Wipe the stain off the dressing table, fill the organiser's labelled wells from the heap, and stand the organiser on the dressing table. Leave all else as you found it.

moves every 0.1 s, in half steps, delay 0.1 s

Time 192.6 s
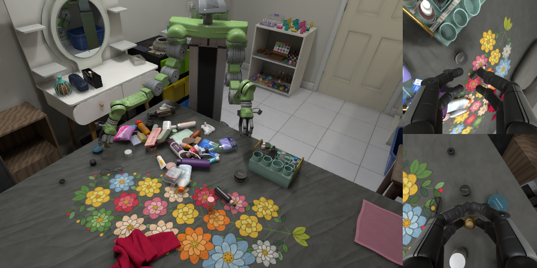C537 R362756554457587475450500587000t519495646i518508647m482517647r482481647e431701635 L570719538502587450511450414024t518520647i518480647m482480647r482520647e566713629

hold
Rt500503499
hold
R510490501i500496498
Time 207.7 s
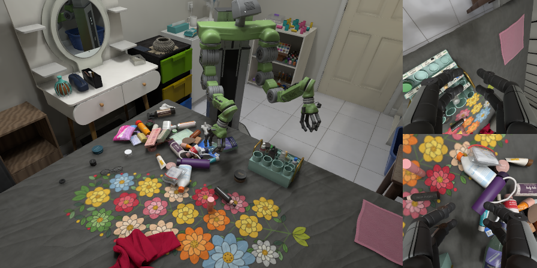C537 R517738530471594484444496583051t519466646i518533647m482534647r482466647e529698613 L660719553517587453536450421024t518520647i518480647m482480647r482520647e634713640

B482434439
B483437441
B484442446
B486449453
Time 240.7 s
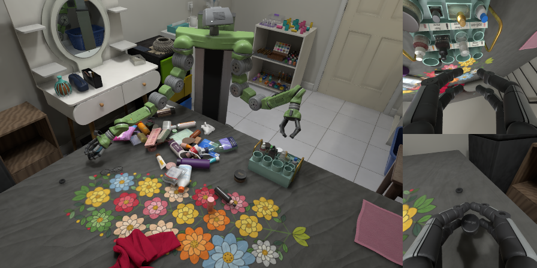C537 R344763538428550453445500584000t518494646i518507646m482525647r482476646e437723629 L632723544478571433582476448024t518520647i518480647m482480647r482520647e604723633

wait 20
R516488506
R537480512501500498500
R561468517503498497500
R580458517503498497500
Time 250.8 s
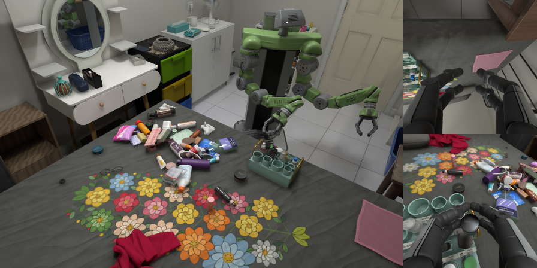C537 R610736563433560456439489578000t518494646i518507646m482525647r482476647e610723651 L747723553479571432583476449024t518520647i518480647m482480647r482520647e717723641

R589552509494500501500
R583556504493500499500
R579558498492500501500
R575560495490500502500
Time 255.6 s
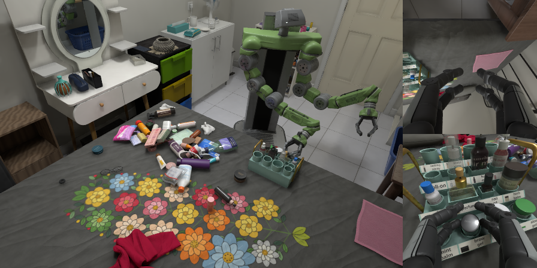C537 R648774561432550446438500578027t518478647i518520647m482527647r482474647e634726645 L747723553479571432583476449024t518520647i518480647m482480647r482520647e717723641

Rr500498500
hold
R500498503i500501499
R508492509
R519482518
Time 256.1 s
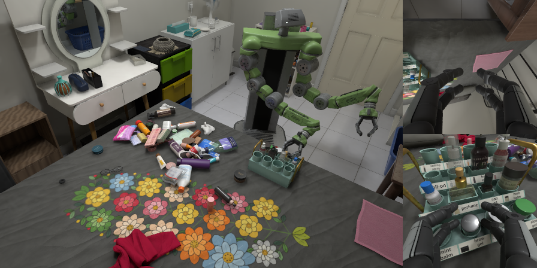C537 R648773561432550446438500578042t518471647i518529647m482529647r482471647e635726645 L747723553479571432583476449024t518520647i518480647m482480647r482520647e717723641

R534470531
R545458540
R543454536
R529460527
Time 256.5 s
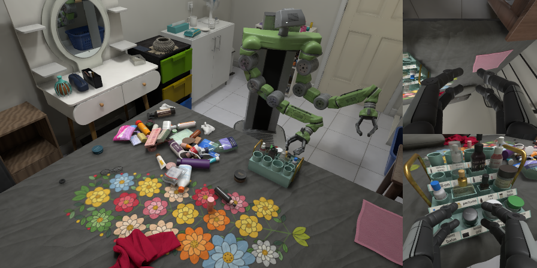C537 R655768566433550446438500578042t518471647i518529646m482529647r482471647e637724647 L747723553479571432583476449024t518520647i518480647m482480647r482520647e717723641

R514476514
hold
hold
hold
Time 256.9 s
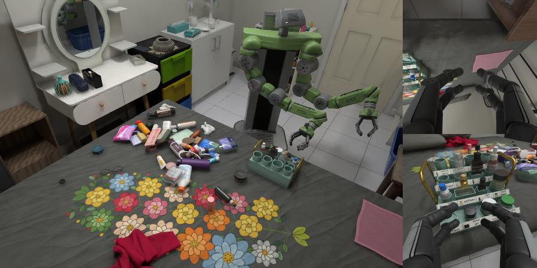C537 R659763570433550446438500578042t518471647i518529646m482529647r482471647e640721649 L747723553479571432583476449024t518520647i518480647m482480647r482520647e717723641

R488484495503500500500t500501500r500501500 L511498512500498497500
R477468486507500498500 L525496523498496496500
R459452474513500497500 L545496537498494493500
R444442464518500497500 L558496549496492492500
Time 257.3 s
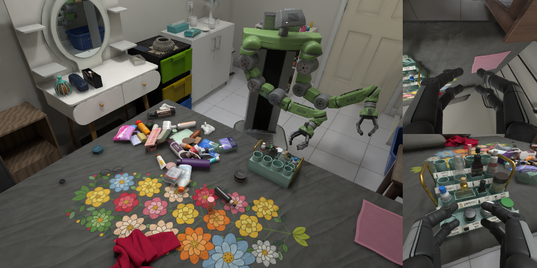C537 R657760568433552447438499578042t518471647i518529646m482529647r482471647e638721648 L750723555481571432583475451024t518520647i518480647m482480647r482520647e718724642

R433436455521500494500 L570498556498490490500
R426436449522498492500 L577498561499490489500
R423440446520498491500 L578498562499490489500
R420444446519496490500 L577498561499488489500
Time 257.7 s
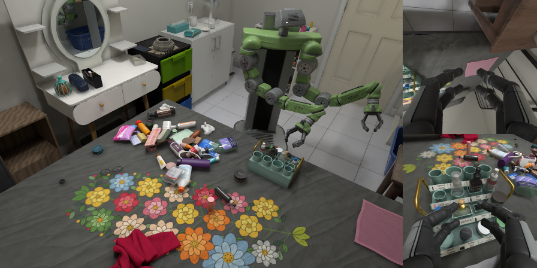C537 R642747558436563456436489576041t518472647i518529646m482529647r482472647e629715641 L766723567491571430584467457024t518520647i518480647m482480647r482520647e722724649

R418446445517496488500 L573498559501488490500
R417450444517494488500 L566496555501490490500
R415456442516494487500 L551498542501494493500
R415460442513492485500 L535498529499494494500
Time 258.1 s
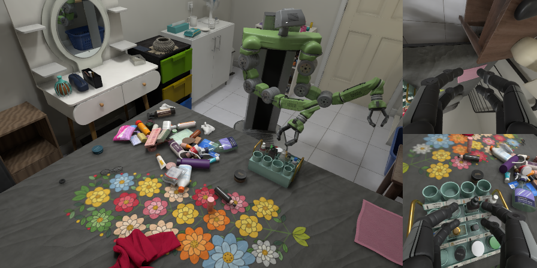C537 R628738548442573462433485573041t518472647i518529646m482529647r482472647e622710634 L780723577500571429585462463024t518520647i518480647m482480647r482520647e726724652

R412468443510492485500 L518498515
R411474441507492485500 L505496507
R409486440503490484500
R409496440501490483500
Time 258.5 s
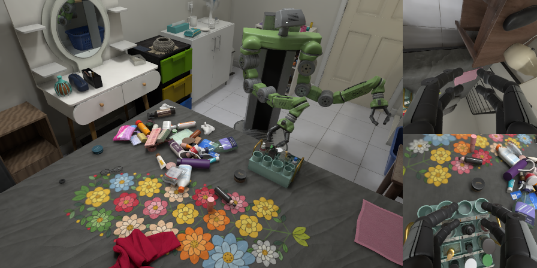C537 R610731535453581466428486568041t518472647i518529646m482529647r482472647e612704625 L785723581504570429585460465024t518520647i518480647m482480647r482520647e728724654

R414512444500490484500
R424524450497492487500
R443530465495494491500
R464526478495496493500
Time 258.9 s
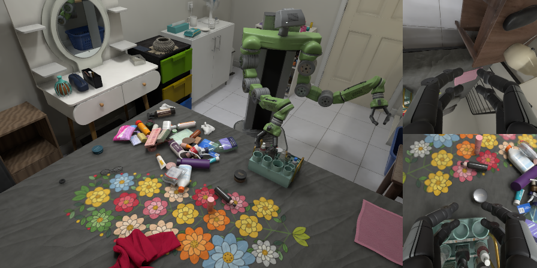C537 R593733523464586464423494563041t518472647i518529646m482529647r482472647e601703618 L785723581504570429585460465024t518520647i518480647m482480647r482520647e727724654

R482516490497496497500
hold
R499500502
hold
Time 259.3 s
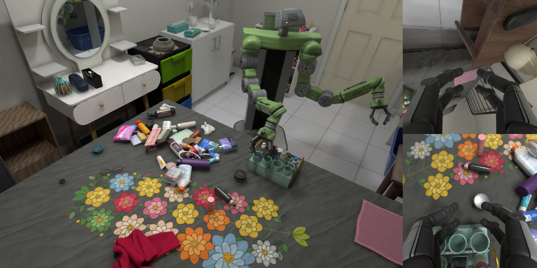C537 R588737520467587462421497561041t518472647i518529646m482529647r482472647e598705617 L785723581504570429585460465024t518520647i518480647m482480647r482520647e727724654

B501499500
B505496500
B512489500
B521480500
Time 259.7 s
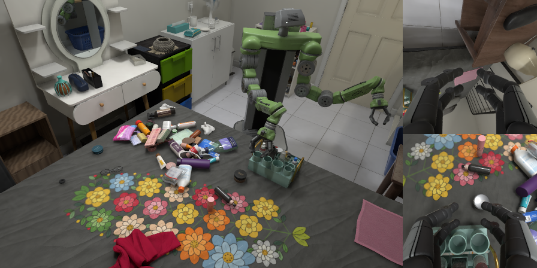C537 R587737519467586461421497561041t518472647i518529646m482529647r482472647e597705617 L784723580504570429585460465024t518520647i518480647m482480647r482520647e727724653

B530472501
L493496499501500498500 B538465501
L497498500 B543460501
B547456501
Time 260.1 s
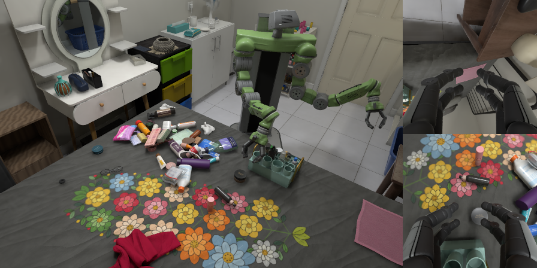C537 R570737505467586462421497561041t518472647i518529646m482529647r482472647e580705602 L768723566504571429585460465024t518520647i518480647m482480647r482520647e710724639

B549455501
B550454501
B549455501
B546457501
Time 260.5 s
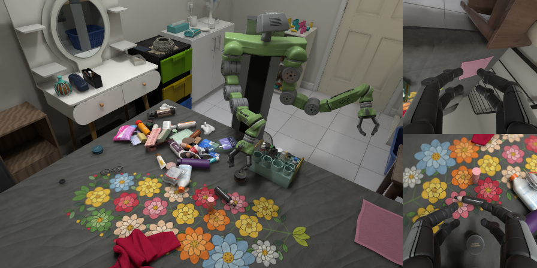C537 R552737489467586462421497561041t518472647i518529646m482529647r482472647e565705589 L750723551504571429585460465024t518520647i518480647m482480647r482520647e694724625

B542461500
B535467500
B528474500
B520482501
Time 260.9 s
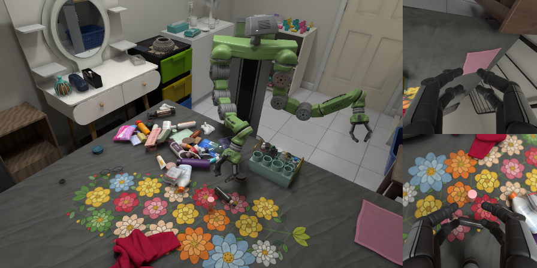C537 R535738474468587462421497561041t518472647i518529646m482529647r482472647e547705573 L732723536505571430585460465024t518520647i518480647m482480647r482520647e676724610

B511490501
hold
hold
hold
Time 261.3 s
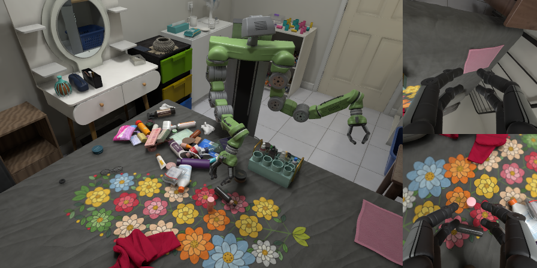C537 R532737471468586461420497561041t518472647i518529646m482529647r482472647e541705568 L729723533505571429585460466024t518520647i518480647m482480647r482520647e670724605

hold
hold
hold
hold
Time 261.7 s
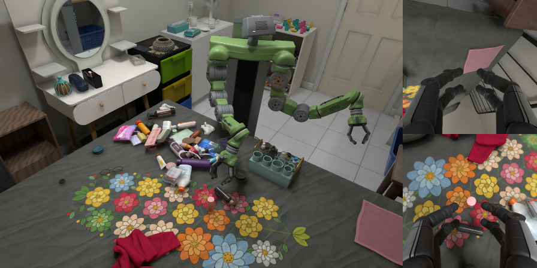C537 R532737471468586462420497561041t518472647i518529646m482529647r482472647e541705568 L729723533505571429585460465024t518520647i518480647m482480647r482520647e670724605

hold
hold
hold
R493512499
R487528494
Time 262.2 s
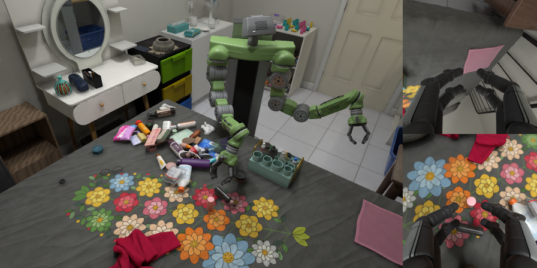C537 R532737471468586461420497561041t518472647i518529646m482529647r482472647e541705568 L729723533505571429585460465024t518520647i518480647m482480647r482520647e670724605

R479546491498498499500
R476552488498498496500
R478550489
R482534490497500497500
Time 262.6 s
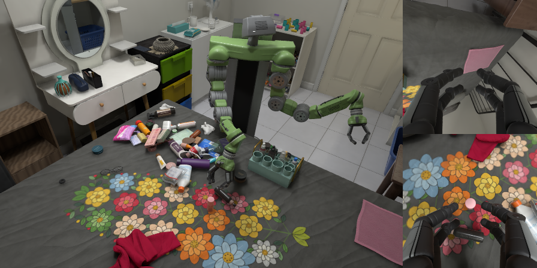C537 R528746469469587461420498560041t518472647i518529646m482529647r482472647e539708568 L729723533505571429585460465024t518520647i518480647m482480647r482520647e670724605

R491518495
hold
hold
hold
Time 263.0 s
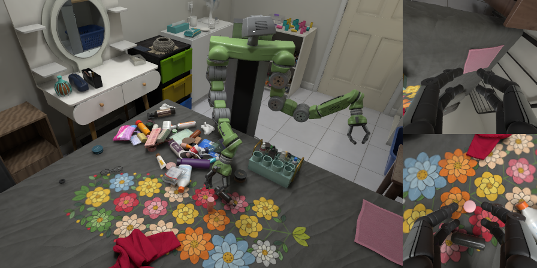C537 R526751467470587460420500560041t518472647i518529646m482529647r482472647e538710568 L729723533505571429585460465024t518520647i518480647m482480647r482520647e670724605

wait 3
R496512499
R493526496
R489542491
R487548487500500497500
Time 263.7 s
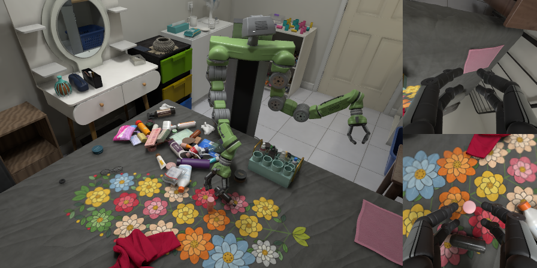C537 R525754466470586460420500560041t518472647i518529646m482529647r482472647e537711567 L729723533505571429585460465024t518520647i518480647m482480647r482520647e670724605

R487550487
R489544488
R492534491
R494526495
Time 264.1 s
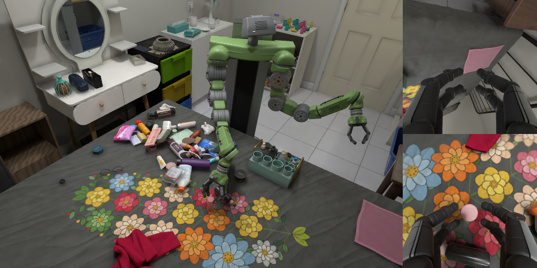C537 R523765463470587461420500560041t518472647i518529646m482529647r482472647e536711565 L729723533505571429585460465024t518520647i518480647m482480647r482520647e670724605

hold
R499504502
hold
hold
Rt500505500i500496500m500495500r500505500
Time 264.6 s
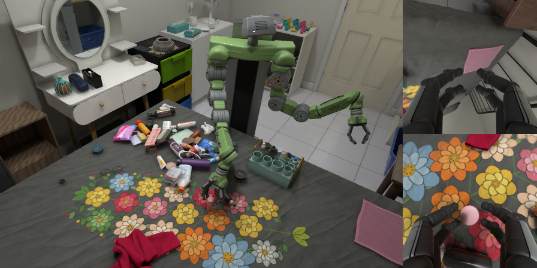C537 R522767462471587460420500560041t518472647i518529646m482529647r482472647e536712564 L729723533505571429585460465024t518520647i518480647m482480647r482520647e670724605

hold
Rt500505500i500496500m500495500r500505500
Rt500505500i500496500m500495500r500505500
Rt500505500i500496500m500495500r500505500
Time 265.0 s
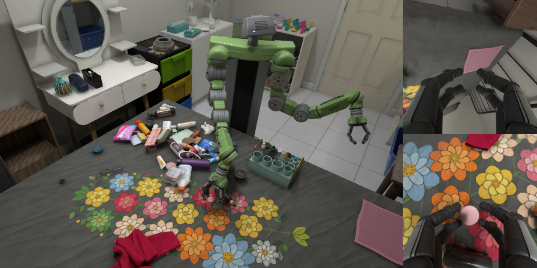C537 R522767462471587460420500560031t518478647i518525646m482523647r482477647e536712565 L729723533505571429585460465024t518520647i518480647m482480647r482520647e670724605

Rt500505500i500496500m500495500r500505500
Rt500505500i500496500m500495500r500505500
Rt500505500i500496500m500495500r500505500
Rt500501500i500496501m500499500r500505500
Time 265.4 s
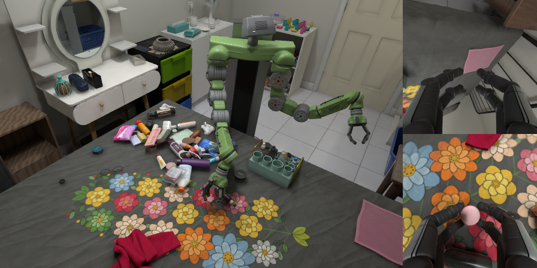C537 R522767462471587460420500560022t518483647i518521646m482519647r482482647e536712565 L729723533505571429585460465024t518520647i518480647m482480647r482520647e670724605

Ri500496501r500501500
Rt500505498i500495498m500492497r500506498
Rt500512496i500487495m500483494r500514494
Rt500517493i500480491m500476490r500523490
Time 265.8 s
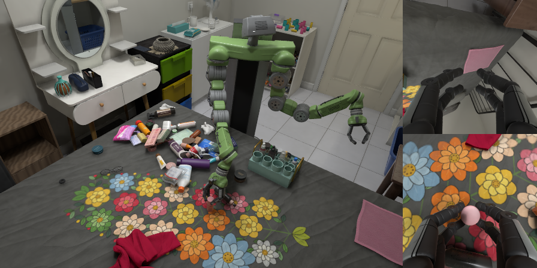C537 R522767462471587460420500560018t518484647i518518647m482518647r482483647e536712565 L729723533505571429585460465024t518520647i518480647m482480647r482520647e670724605

Rt500516493i500480491m500475489r500524489
R499490502
R499474502m500477490
R506448505500498500500
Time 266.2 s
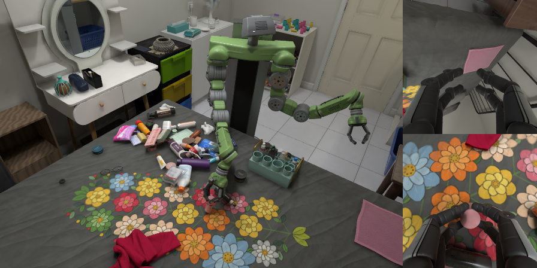C537 R522765462471587460420501560003t519492644i518511643m482517646r482485646e536711565 L729723533505571429585460465024t518520647i518480647m482480647r482520647e670724605

R518422513500494500500r500522489
R541420526500486500500
R568440541502478501500
R586462553503474500500
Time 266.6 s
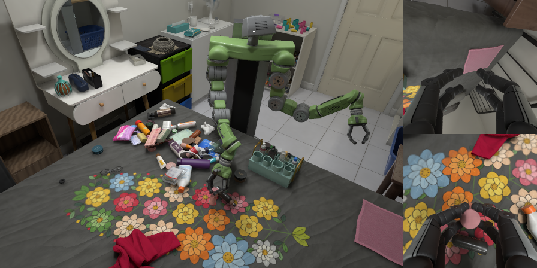C537 R529752466474587458416501554003t519492644i518511643m482517646r482485646e537710567 L729723533505571429585460465024t518520647i518480647m482480647r482520647e670724605

R593470554503472500500
R593470554503472500500
R594470555503470500500
R594472555503470500500
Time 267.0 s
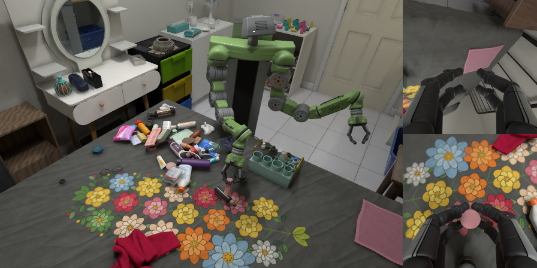C537 R548746476482587455407500537003t519492644i518511643m482517646r482485646e543715575 L729723533505571429585460465024t518520647i518480647m482480647r482520647e670724605

R593472554503470500500
R593472554501470498500
R593472554501470498500
R594474555500468500500
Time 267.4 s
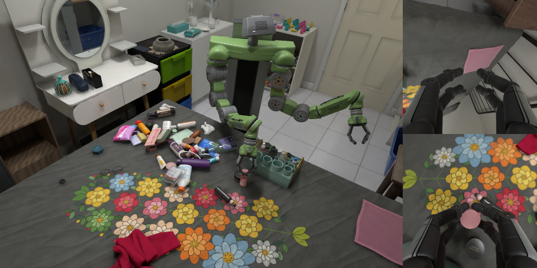C537 R568740487492588452401500516003t519492644i518511643m482517646r482485646e549716583 L729723533505571429585460465024t518520647i518480647m482480647r482520647e670724605

R594474555500468500500
R593478554503470500500
R593478554503470500500
R593480554501468498500
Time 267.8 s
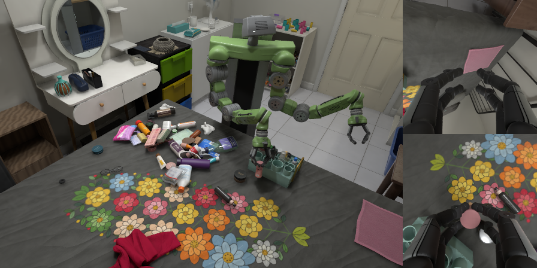C537 R588735498502588453400499494003t519492644i518511643m482517646r482485646e555716588 L729723533505571429585460465024t518520647i518480647m482480647r482520647e670724605

R593480554498468499500
R594484555498468499500
R594488555500468497500
R593492554500468497500
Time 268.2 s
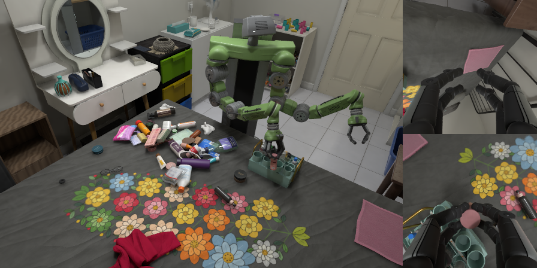C537 R609732509513588454404499471003t519492644i518511643m482517646r482485646e561715592 L729723533505571429585460465024t518520647i518480647m482480647r482520647e670724605

R593496554498466499500
R591506553498468499500
R588516550498470499500
R577530546500472497500
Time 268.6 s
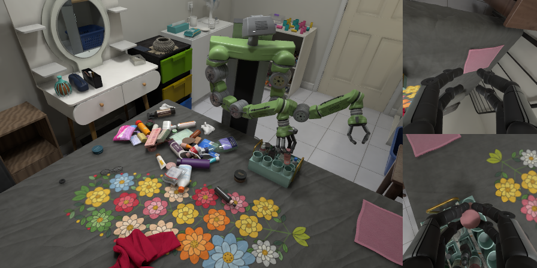C537 R629732520524587458413499450003t519492644i518511643m482517646r482485646e567714596 L729723533505571429585460465024t518520647i518480647m482480647r482520647e670724605

R562546538500476497500
R539552525500484497500
R518546513
R505530504
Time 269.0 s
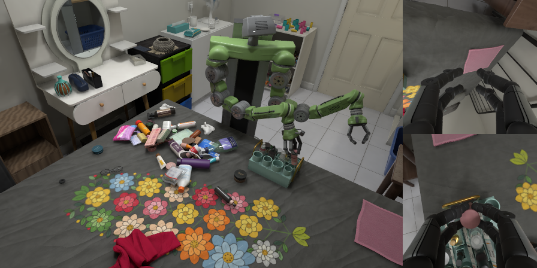C537 R641743526531587462422500437003t519492644i518511643m482517646r482485646e570719599 L729723533505571429585460465024t518520647i518480647m482480647r482520647e670724605

R499514502500500500500
hold
hold
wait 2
R499496502502496501500
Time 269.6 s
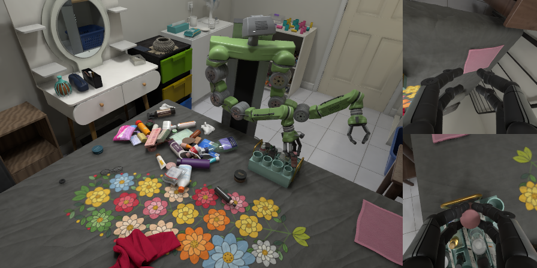C537 R641745526531587462422500437003t519492644i518511643m482517646r482485646e570720599 L729723533505571429585460465024t518520647i518480647m482480647r482520647e670724605

R500496500506492505500
R501496498511488509500
R503498497514486512500
R503500497517482514500
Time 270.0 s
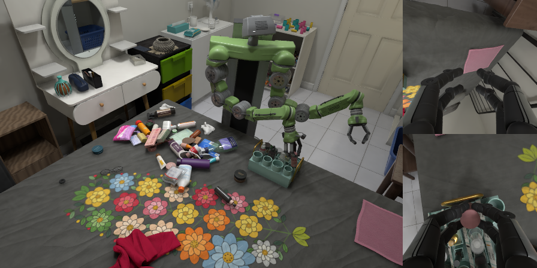C537 R641745526529590469426500433003t519492644i518511643m482517646r482485646e571717597 L729723533505571429585460465024t518520647i518480647m482480647r482520647e670724605

R503500497518480515500
R501498496517482514500
R501496496515484513500
R501496498512486510500
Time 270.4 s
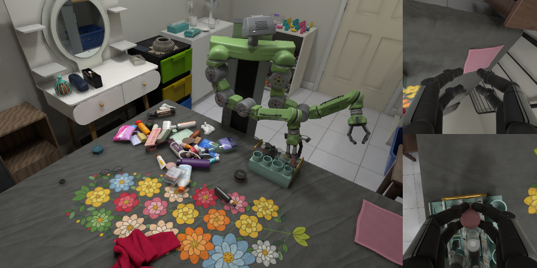C537 R642745525521597485437502423003t519492644i518511643m482517646r482485646e577705588 L729723533505571429585460465024t518520647i518480647m482480647r482520647e670724605

R502496501508490506500
hold
R499498502
R499496502500500500500
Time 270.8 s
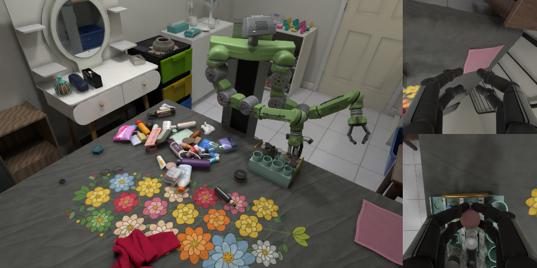C537 R642745525519598490440504420002t519492644i518511643m482517646r482485646e579701586 L729723533505571429585460465024t518520647i518480647m482480647r482520647e670724605

hold
R499498502
hold
hold
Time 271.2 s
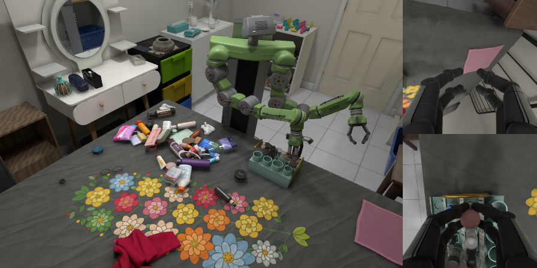C537 R642745525519598490440504420002t519492644i518511643m482517646r482485646e579701586 L729723533505571429585460465024t518520647i518480647m482480647r482520647e670724605

hold
R499504502501500498500
R499510502
R499514502501500498500
R497516503
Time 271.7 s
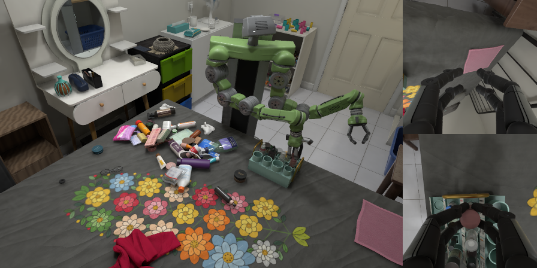C537 R642747525519598491440505420002t519492644i518511643m482517646r482485646e579702586 L729723533505571429585460465024t518520647i518480647m482480647r482520647e670724605

R497518503
R499522502
R499526502
R499526502
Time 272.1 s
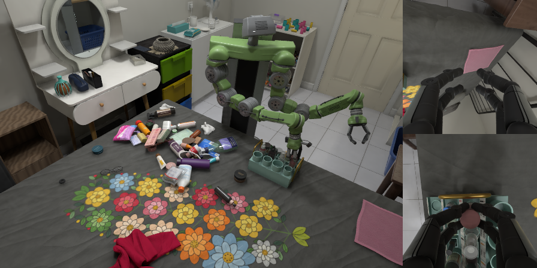C537 R642751525520598491440505420002t519492644i518511643m482517646r482485646e578704586 L729723533505571429585460465024t518520647i518480647m482480647r482520647e670724605

R499516502
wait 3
Rt499506497i500490496m500480491r500519491
Rt499496500i500501500m500492496r500507496
Rt499484503i500513503m500506500r500493500
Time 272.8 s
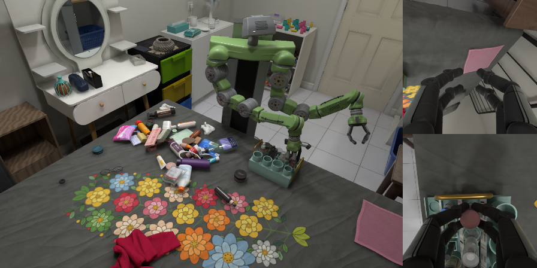C537 R642754525520598491440505420003t519492644i518510643m482517646r482484646e578706586 L729723533505571429585460465024t518520647i518480647m482480647r482520647e670724605

Rt499481502i500517503m500511500r500488500
Rt500482502i500518503m500513501r500487501
R499498502t500492501i500510502m500508501r500492501
Rt500498500i500503500
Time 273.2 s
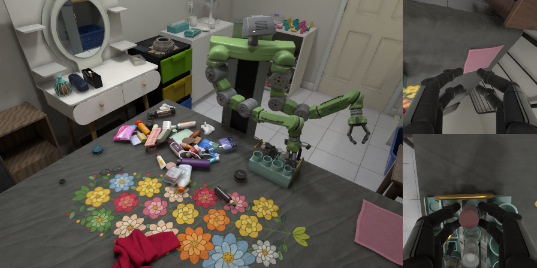C537 R642754525520598491440505420036t518473646i518525646m482525646r482475646e578706586 L729723533505571429585460465024t518520647i518480647m482480647r482520647e670724605

Rt500501500
R499490502
R497478503m500499500r500501500
R495458503
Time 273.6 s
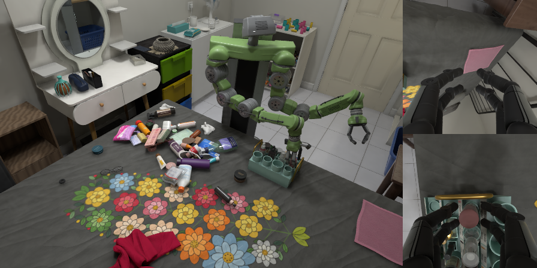C537 R642753525520598491440505420041t518472647i518528646m482529647r482471647e578706586 L729723533505571429585460465024t518520647i518480647m482480647r482520647e670724605

R495438503
R495430503
R495440503
R496460502
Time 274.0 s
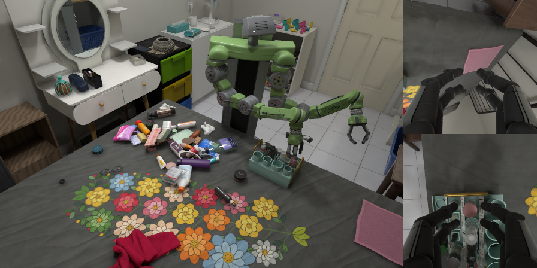C537 R642742526520598491440505420040t518472647i518528646m482528647r482472647e578701586 L729723533505571429585460465024t518520647i518480647m482480647r482520647e670724605

hold
hold
hold
hold
R485500496497500497500 L497482495502494507500t500505500i500495500m500495500r500505500
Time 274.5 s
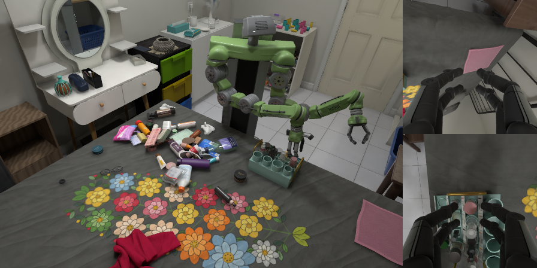C537 R641738525520598491440505420040t518472647i518528646m482528647r482472647e578698586 L729723533505571429585460465024t518520647i518480647m482480647r482520647e670724605

R470500486493500496500 L492468485506488515500t500511500i500489500m500489500r500511500
R449504473490502497500 L486464470511480525500t500513500i500487500m500487500r500513500
R436504467487502497500 L481472458515470536500
R424508460484504497500 L477486452519464542500
